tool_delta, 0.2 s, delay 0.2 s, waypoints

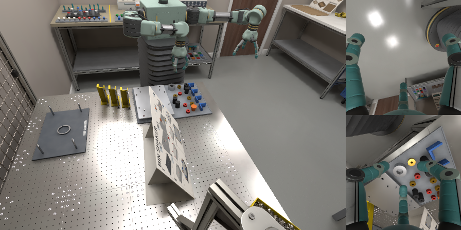R 70 626 1101, 0 100 0, 63 0 -78, 59, tips 0 -38 147, 33 19 147, -33 19 147. L 515 552 1223, 0 100 0, -93 0 -36, 142, tips 0 82 147, 71 -41 147, -71 -41 147. Base. Camera 767, 4 69 72, 100 -6 0

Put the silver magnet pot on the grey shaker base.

R500501500500500500501t500500500i500500500m500500500 L501500501 B510408584
